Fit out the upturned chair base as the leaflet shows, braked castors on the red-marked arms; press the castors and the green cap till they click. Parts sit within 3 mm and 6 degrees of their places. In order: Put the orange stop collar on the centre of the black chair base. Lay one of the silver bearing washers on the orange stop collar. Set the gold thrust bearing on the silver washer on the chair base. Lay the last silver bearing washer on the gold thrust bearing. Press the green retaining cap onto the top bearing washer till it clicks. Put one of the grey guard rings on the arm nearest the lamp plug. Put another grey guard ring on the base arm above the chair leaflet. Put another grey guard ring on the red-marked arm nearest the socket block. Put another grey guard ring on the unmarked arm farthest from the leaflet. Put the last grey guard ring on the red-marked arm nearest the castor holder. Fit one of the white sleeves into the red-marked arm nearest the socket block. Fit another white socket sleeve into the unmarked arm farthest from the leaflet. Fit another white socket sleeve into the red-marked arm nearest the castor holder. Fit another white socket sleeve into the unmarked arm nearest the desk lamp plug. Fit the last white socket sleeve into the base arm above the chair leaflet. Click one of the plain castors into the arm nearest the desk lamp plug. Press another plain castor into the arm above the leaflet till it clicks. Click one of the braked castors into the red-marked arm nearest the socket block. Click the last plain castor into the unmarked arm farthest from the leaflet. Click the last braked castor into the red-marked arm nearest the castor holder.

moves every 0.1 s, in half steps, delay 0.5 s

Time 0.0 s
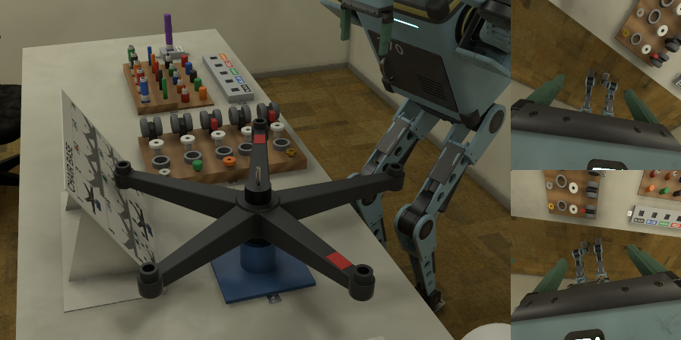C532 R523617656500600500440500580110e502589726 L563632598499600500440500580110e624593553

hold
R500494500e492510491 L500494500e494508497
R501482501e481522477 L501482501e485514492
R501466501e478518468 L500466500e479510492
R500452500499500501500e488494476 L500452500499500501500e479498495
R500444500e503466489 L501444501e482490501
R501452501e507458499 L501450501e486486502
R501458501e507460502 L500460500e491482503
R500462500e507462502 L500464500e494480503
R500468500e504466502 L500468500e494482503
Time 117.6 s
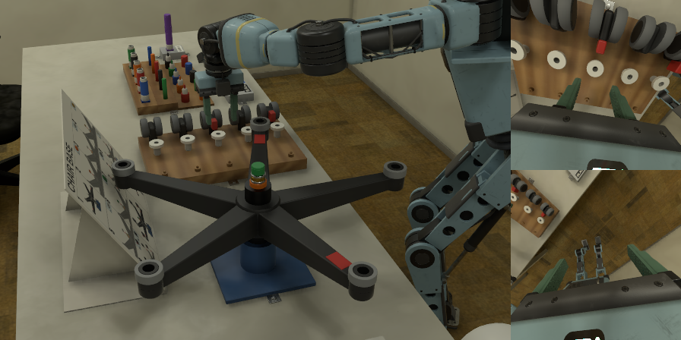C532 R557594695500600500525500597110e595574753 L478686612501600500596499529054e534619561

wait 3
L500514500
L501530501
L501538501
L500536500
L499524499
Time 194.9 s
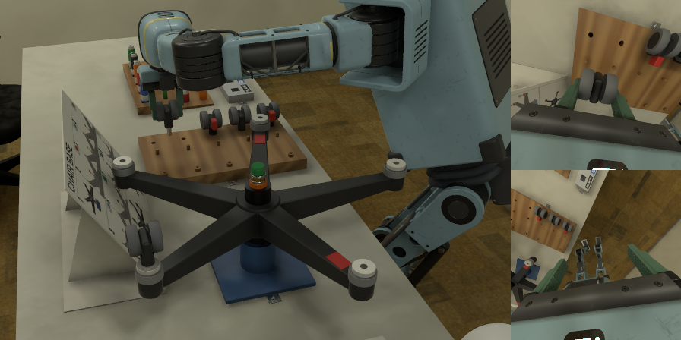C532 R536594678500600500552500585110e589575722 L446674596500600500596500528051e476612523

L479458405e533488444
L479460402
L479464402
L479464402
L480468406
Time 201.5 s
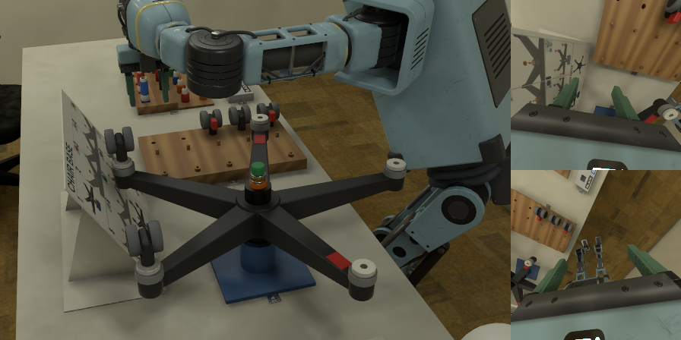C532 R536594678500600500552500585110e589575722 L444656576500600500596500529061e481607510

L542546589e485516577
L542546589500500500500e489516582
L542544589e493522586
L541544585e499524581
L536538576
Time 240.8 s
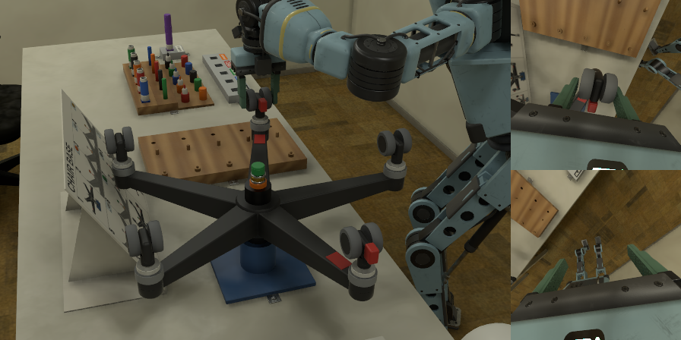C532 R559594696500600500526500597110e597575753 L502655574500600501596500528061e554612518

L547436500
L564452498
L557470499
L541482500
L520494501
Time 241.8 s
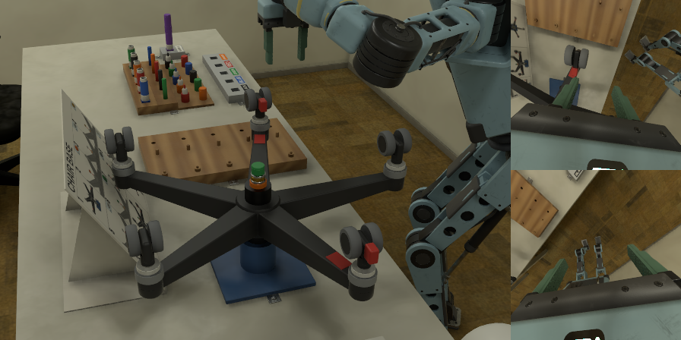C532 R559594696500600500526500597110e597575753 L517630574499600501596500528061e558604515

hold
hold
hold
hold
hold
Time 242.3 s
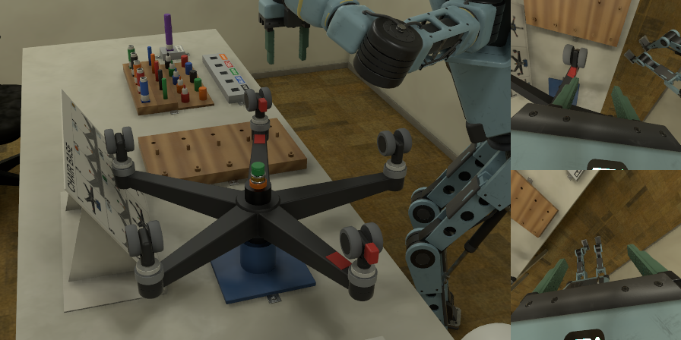C532 R559594696500600500526500597110e597575753 L517631574500600501596500528061e558604514

hold
hold
hold
hold
hold
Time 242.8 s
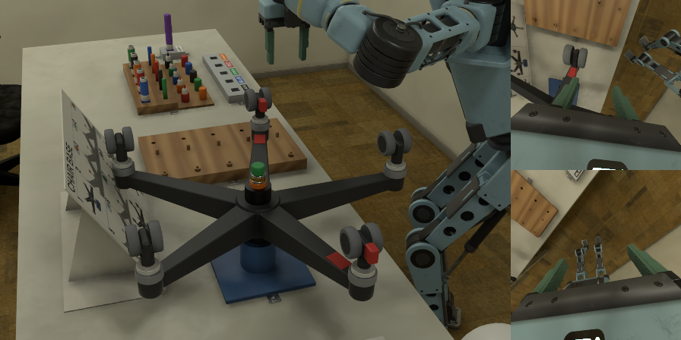C532 R559594696500600500526500597110e597575753 L517631574500600501596500528061e558604515

done
